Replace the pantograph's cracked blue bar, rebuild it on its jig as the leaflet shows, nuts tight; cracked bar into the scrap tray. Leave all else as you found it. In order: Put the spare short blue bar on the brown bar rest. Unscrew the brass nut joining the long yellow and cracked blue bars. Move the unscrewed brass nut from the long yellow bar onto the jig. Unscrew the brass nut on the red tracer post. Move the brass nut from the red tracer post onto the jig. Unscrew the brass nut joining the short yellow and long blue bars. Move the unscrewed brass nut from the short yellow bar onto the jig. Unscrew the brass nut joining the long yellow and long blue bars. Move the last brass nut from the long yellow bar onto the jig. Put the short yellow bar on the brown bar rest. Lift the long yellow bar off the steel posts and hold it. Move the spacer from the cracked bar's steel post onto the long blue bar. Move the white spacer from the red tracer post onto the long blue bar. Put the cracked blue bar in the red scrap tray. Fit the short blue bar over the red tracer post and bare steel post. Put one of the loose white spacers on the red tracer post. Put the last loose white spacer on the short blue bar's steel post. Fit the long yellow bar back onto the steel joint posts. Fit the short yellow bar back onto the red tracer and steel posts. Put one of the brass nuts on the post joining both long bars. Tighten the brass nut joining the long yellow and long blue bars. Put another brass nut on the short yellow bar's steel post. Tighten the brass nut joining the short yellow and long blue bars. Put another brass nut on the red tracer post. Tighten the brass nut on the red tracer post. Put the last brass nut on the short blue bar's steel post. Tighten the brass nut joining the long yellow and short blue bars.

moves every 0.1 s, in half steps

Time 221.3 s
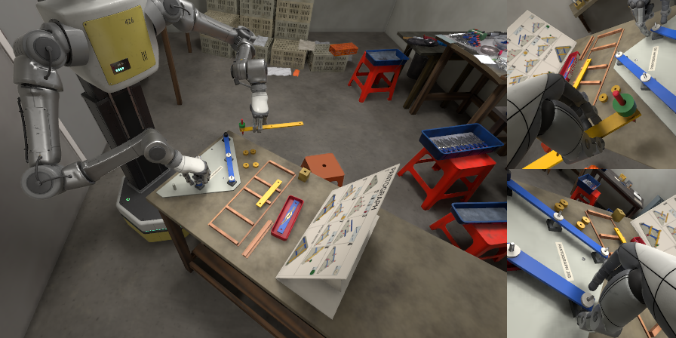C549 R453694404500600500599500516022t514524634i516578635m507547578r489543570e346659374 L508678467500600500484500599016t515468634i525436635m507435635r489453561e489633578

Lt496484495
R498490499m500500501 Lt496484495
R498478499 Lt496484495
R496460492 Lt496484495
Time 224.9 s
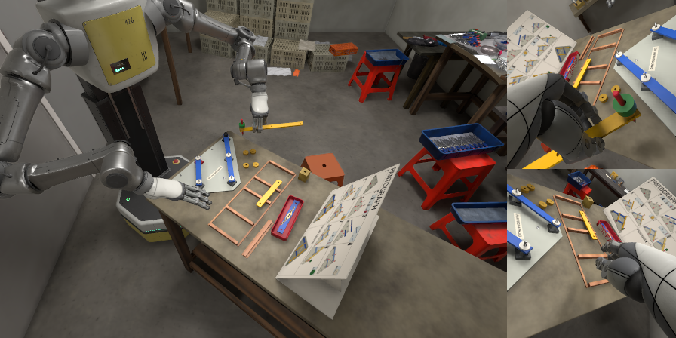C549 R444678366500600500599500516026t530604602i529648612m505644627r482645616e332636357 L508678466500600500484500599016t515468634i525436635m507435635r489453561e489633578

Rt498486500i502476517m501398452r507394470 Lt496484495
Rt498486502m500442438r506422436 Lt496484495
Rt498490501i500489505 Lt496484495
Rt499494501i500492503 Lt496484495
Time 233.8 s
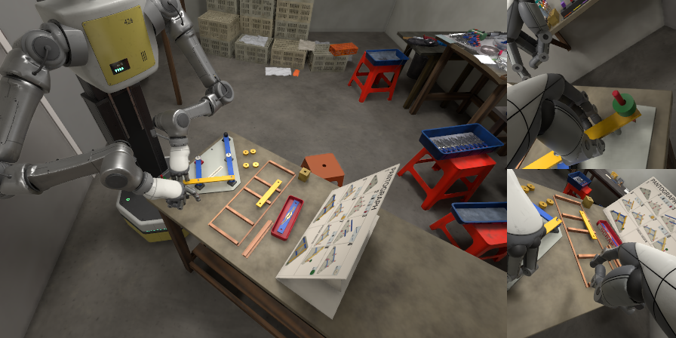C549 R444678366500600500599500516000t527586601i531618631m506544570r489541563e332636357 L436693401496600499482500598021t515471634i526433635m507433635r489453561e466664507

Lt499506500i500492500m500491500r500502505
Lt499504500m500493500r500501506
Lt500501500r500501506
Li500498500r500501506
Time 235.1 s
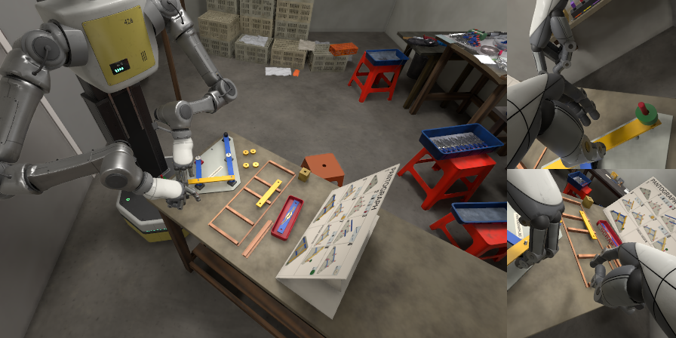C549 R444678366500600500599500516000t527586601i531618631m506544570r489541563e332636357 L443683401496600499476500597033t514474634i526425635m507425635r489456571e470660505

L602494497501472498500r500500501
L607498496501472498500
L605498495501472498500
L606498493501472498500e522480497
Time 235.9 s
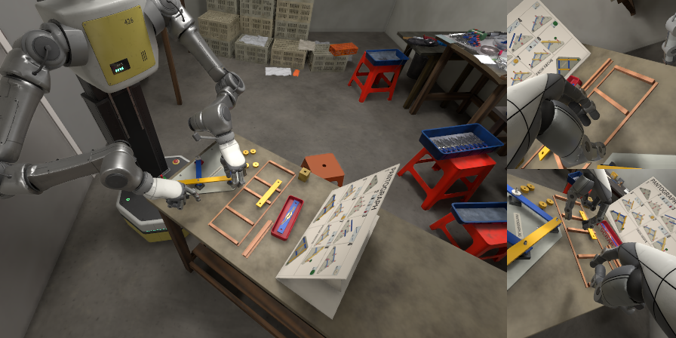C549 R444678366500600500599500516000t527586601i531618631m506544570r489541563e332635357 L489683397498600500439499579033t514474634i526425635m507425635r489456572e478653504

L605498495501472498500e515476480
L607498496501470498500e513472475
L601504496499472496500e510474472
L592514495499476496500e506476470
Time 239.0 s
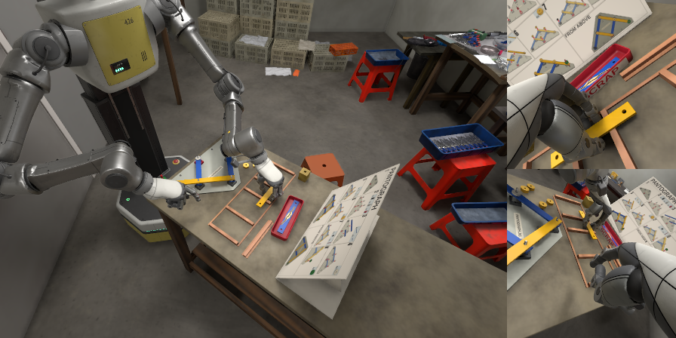C549 R444678366500600500599500516000t527586601i531618631m506544570r489541563e332635357 L520700395500600500419500558019t515469635i526434636m507433636r489456572e477650497

Lt501487497i499502499m500506498r500500497
Lt502484495i499503498m499507497
Lt501486496i499505498r500500497
Lt501487496i499507498m499508497r500500497
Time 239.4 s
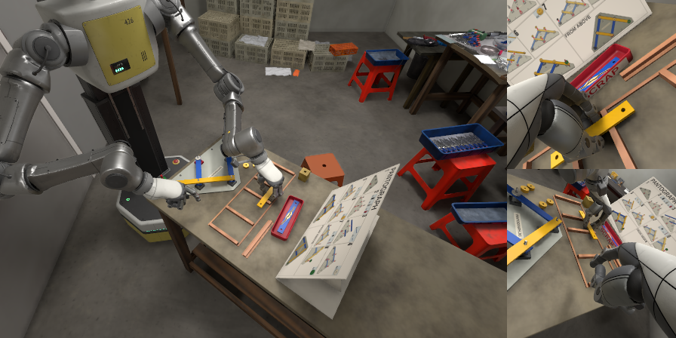C549 R444678366500600500599500516000t527586601i531618631m506544570r489541563e332635357 L520700395500600500419500558016t516466634i526432635m507434636r489456569e477650497

Lt501487497r500500497
Lt501487497r500500497
Lt501487496i499506498r500499497
Lt501486496r500499497
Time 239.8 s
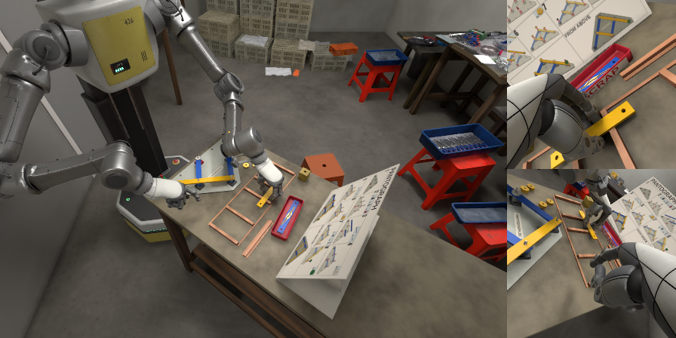C549 R444678366500600500599500516000t527586601i531618631m506544570r489541563e332635357 L520700395500600500419500558016t516466634i526433635m506434636r489456565e477650497

L499490504t501486496r500499497
L499476504t501487496r500499497
L499452504500502500500t501487496
L494426504t500487496r500499498e523476501
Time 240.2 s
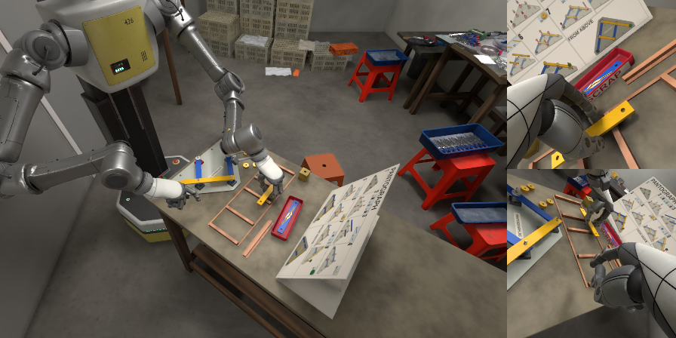C549 R444678366500600500599500516000t527586601i531618631m506544570r489541563e332635357 L520695396500600500419500559016t516466634i525433635m506434636r489454561e479649498

L475428517500510500500t500487496r500499499
L445454536500522500500t500487496
L421482552501530503500t500487496
L413494557501534503500t500487497
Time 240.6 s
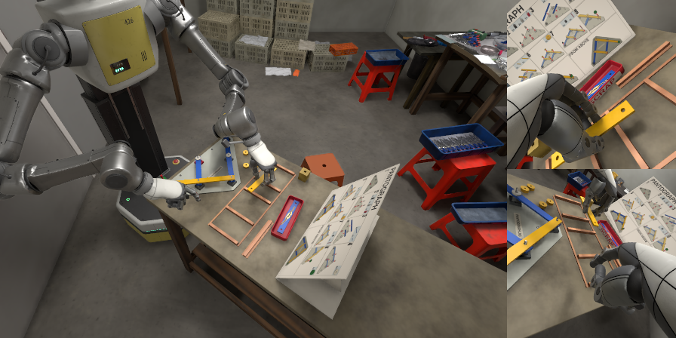C549 R444678366500600500599500516000t527586601i531618631m506544570r489541563e331635357 L510685402500600500428501569016t516466634i525433635m506434636r489454560e482651507

L411500557500536500500t500487497e505522571
L411502558500538500500t500487496
L411502558501538503500t500486496
L411502558501536503500t500486496
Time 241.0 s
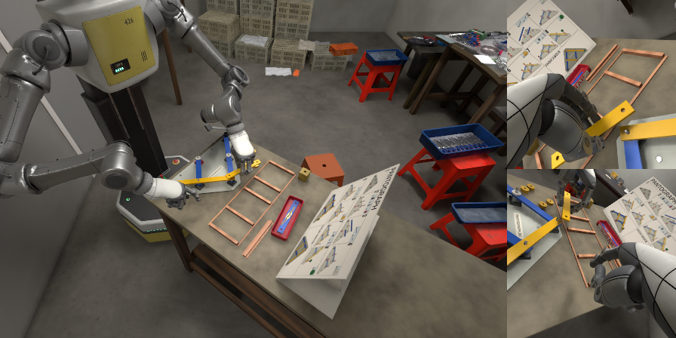C549 R444678366500600500599500516000t527586601i531618631m506544570r489541563e332635357 L492685414501600499449501586016t516466634i525433635m506434636r489454560e482655522

L411502557501536503500t500486496
L411504558501536503500t500487496
L414502555501534503500t500487496
L416502554501534503500t499486496
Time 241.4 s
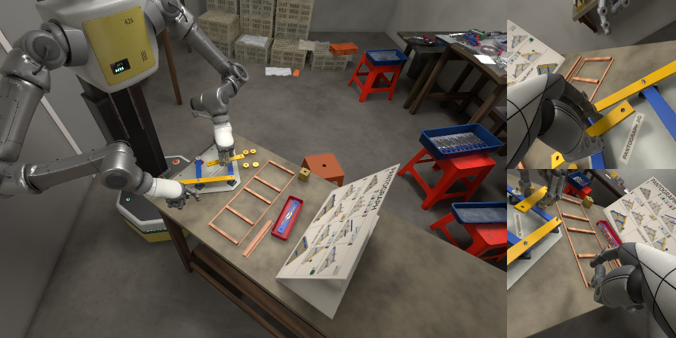C549 R444678366500600500599500516000t527586601i531618631m506544570r489541563e332635357 L473685426501600499472501596016t516466634i525433635m506434636r489454560e481658534

L432502545501528503500t499486496
L451502532501520503500t499487496e504496525
L472500520501512503500t499487496e506494513
L487500508t499487496e504496506
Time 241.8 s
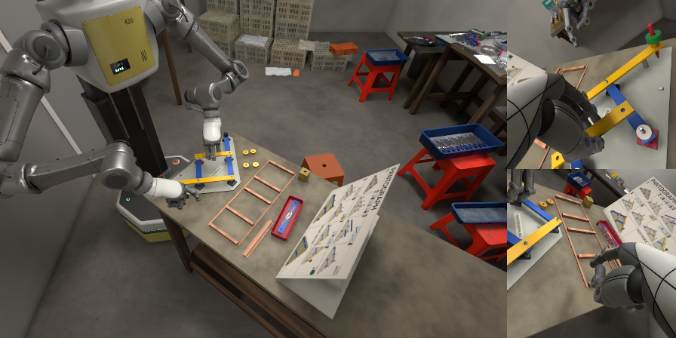C549 R444678366500600500599500516000t527586601i531618631m506544570r489541563e332636357 L463685433500600500487500599016t516466634i525433635m506434636r489454560e482658540

Lt499486496
Lt499486496
Lt499487496
Lt499487496
L499498504t499487496
L497500509t499487496
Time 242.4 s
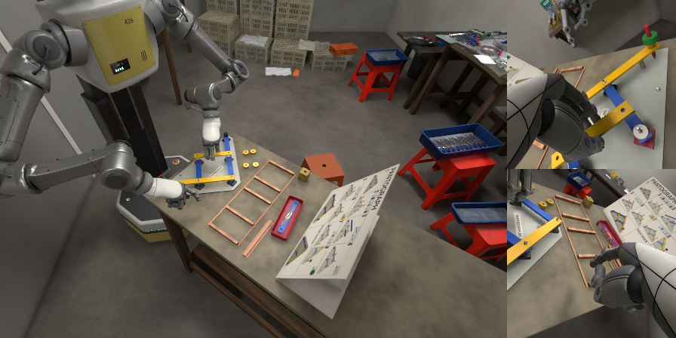C549 R444678366500600500599500516000t527586601i531618631m506544570r489541563e332635357 L462685433500600500488500599016t516466634i525433635m506434636r489454560e482658540

L495504520499500497500t498487496
L493508527t498487496
L492510529499500496500t498487496
L495512520t498487496
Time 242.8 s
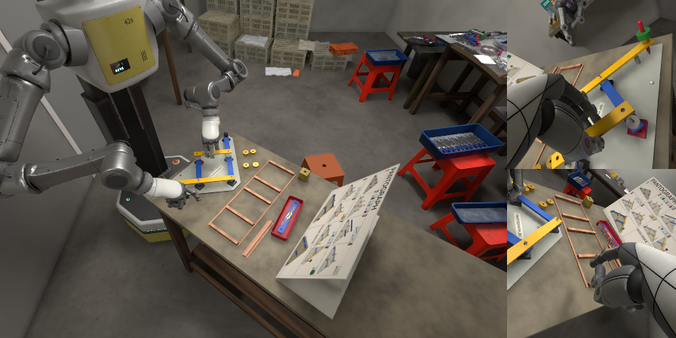C549 R444678366500600500599500516000t527586601i531618631m506544570r489541563e332635357 L461687437502600499488501599016t516467634i525433635m506434636r489454560e480659545

L497512509t498487496
L499508504t498487496
Lt498487496
Lt498487496
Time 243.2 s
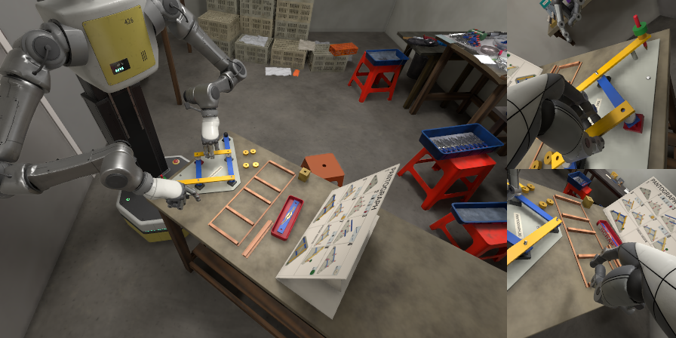C549 R444678366500600500599500516000t527586601i531618631m506544570r489541563e332635357 L461689438502600499488501599016t516467634i525433635m506434636r489454560e479659546

Lt498487496
Lt498487497
L500502500t498487497i499505499
L500506500t497487496
L499510502t497486496
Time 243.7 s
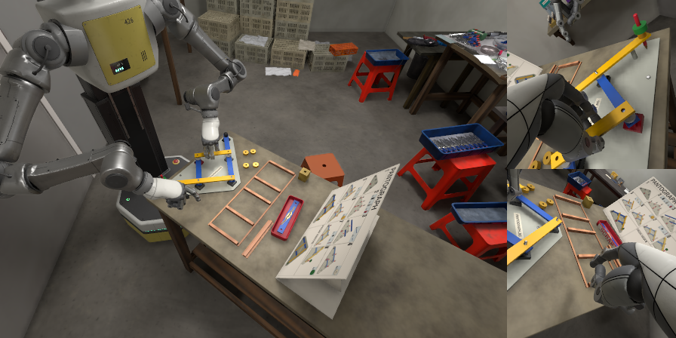C549 R444678366500600500599500516000t527586601i531618631m506544570r489541563e332635357 L461690438502600499488501599016t516466634i525433635m506434636r489454560e479660546

L499512502t497487496
L499514502t497487496
L499512502t497487496
L499506502t497487496
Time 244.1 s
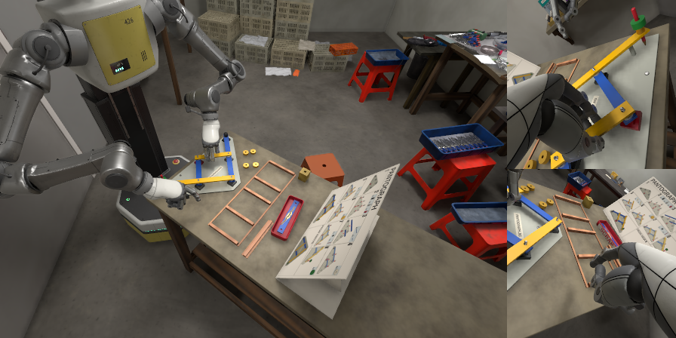C549 R444678366500600500599500516000t527586601i531618631m506544570r489541563e332635357 L461693438502600499488501599016t516466634i525433635m506434636r489454560e478661547

Lt497487496
Lt497487496
Lt497487496
Lt497490498i500504499m500506498
Lt499497499i500501499m500502499
Lt500501500i500499500m500499500
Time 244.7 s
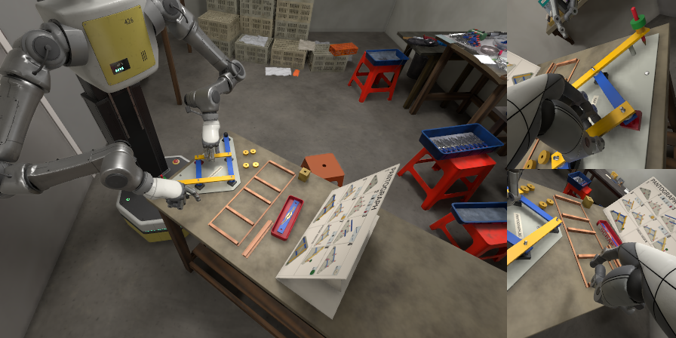C549 R444678366500600500599500516000t527586601i531618631m506544570r489541563e332635357 L461693438502600499488501599018t516468635i526433635m507434636r489454560e478661547

hold
Li500499500m500499500
Lt500501500i500499500m500499500
Lt500503500i500497500m500497500
Lt499507499i500494500m500493499r500501503
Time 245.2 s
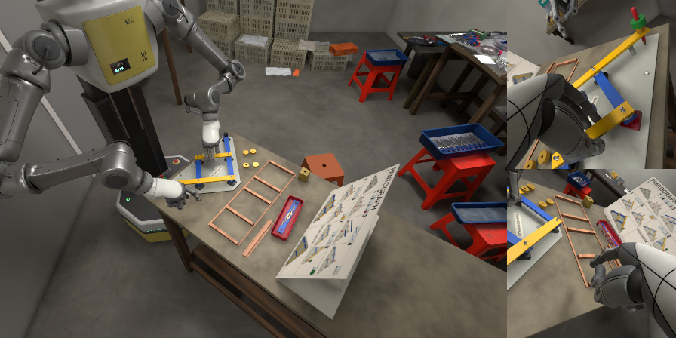C549 R444678366500600500599500516000t527586601i531618631m506544570r489541563e332635357 L461693438502600499488501599023t515470634i525430635m507431636r489454560e478661547

Lt499508499i500491500m500490499r500501506
Lt499506500r500501506
Lr500501506
Lr500501505
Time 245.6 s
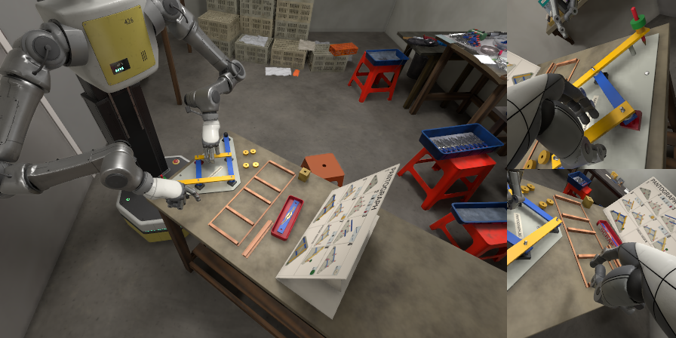C549 R444678366500600500599500516000t527586601i531618631m506544570r489541563e332635357 L461693438502600499488501599039t514477634i525422635m507422635r489455568e478661547

Lr500501504
hold
hold
L499490502r500501501
L499478502
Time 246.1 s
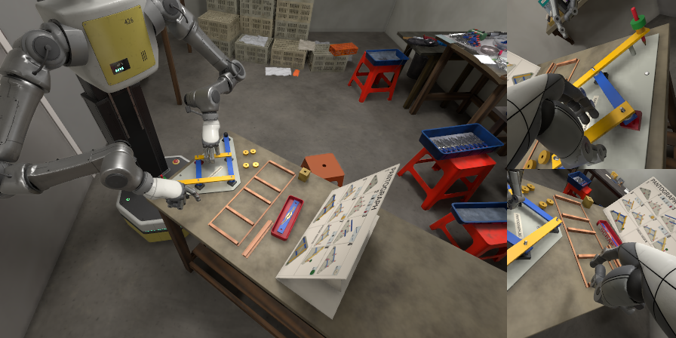C549 R444678366500600500599500516000t527586601i531618631m506544570r489541563e332635357 L461692438502600499488501599039t514477634i525422635m507422635r489456571e478661547

L499464502
L499456504
L499462502
L499474502
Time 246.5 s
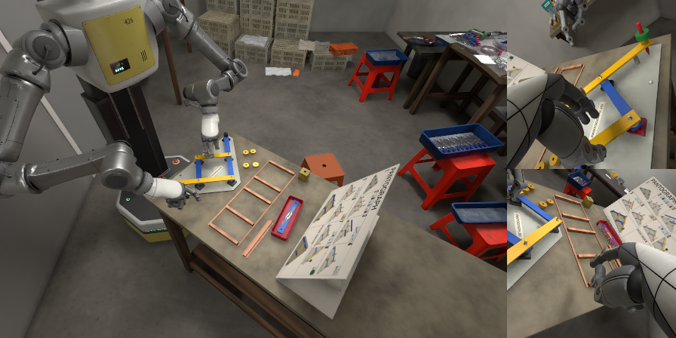C549 R444678366500600500599500516000t527586601i531618631m506544570r489541563e332635357 L461685438502600499488501599039t514477634i525422635m507422635r489457571e481658545

L499486502
hold
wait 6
Lt500501500i500498501
Lt499508501i499490502m499509496
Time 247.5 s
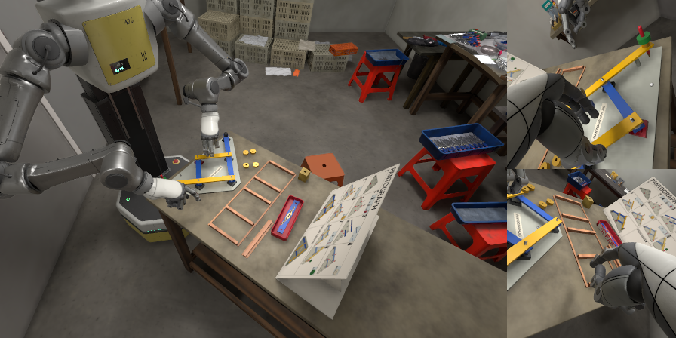C549 R444678366500600500599500516000t527586601i531618631m506544570r489541563e332635357 L461683438502600499488501599039t514477634i525421636m507422635r489457571e481658544

Lt497519502i496478502m499523478
Lt496527500i495472499m500530457
Lt496524497i494477496m501520453
Li494488497
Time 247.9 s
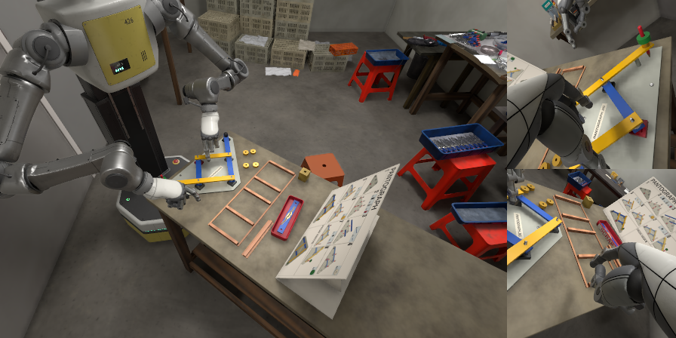C549 R444678366500600500599500516000t527586601i531618631m506544570r489541563e332635357 L461683438502600499488501599065t510504635i520392636m506452593r489457571e481658544

Lt499506498m501502490
Lm500500497
Lm500500498
hold
hold
